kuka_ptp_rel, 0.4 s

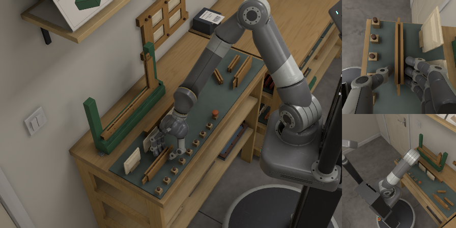R joints 37 37 44 127 -2 14 10, 540 126 44, 22 41 -88, 95 -31 9, 29, tips 0 -27 176, 30 25 178, 0 25 178, -30 24 177. Torso joints 778. Base. Camera 113 1133 1505, 24 -62 -75, -95 -31 -5

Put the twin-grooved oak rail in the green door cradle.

GRIP(17.7)
SET_thumb({thumb_x 0.0, thumb_y 5.2, thumb_z 0.1})
SET_index({index_x 0.0, index_y -4.4, index_z 0.1})
SET_middle({middle_x 0.0, middle_y -5.9, middle_z -0.1})
SET_ring({ring_x 0.0, ring_y -3.7, ring_z 0.2})
